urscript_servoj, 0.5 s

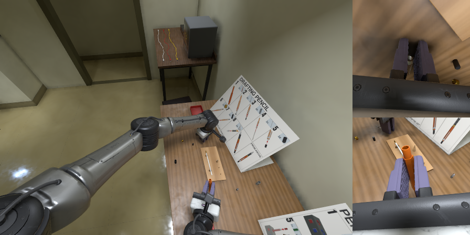R joints 73 6 -129 115 -18 -96 -75, 415 58 139, 92 33 -23, 38 -89 24, 12. L joints 60 20 -74 45 66 -73 -74, 650 236 13, 0 0 -100, -99 15 0, 13. Torso joints 389. Base. Camera 216 51 752, 46 43 -78, 68 -74 0
servoj([1.2778, 0.1048, -2.2515, 2.0083, -0.3123, -1.6783, -1.3168]) # right
rq_move(221) # right
servoj([1.0405, 0.3550, -1.2917, 0.7880, 1.1551, -1.2777, -1.2939]) # left
rq_move(220) # left
set_torso([0.389])
set_base([0.000, 0.000, 0.0000])

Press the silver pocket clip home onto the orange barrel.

servoj([1.2774, 0.1039, -2.2510, 2.0076, -0.3120, -1.6784, -1.3169]) # right
rq_move(255) # right
servoj([1.0547, 0.4219, -1.2602, 0.9285, 1.1833, -1.3424, -1.2477]) # left
rq_move(254) # left
set_base([0.000, 0.000, -0.0002])
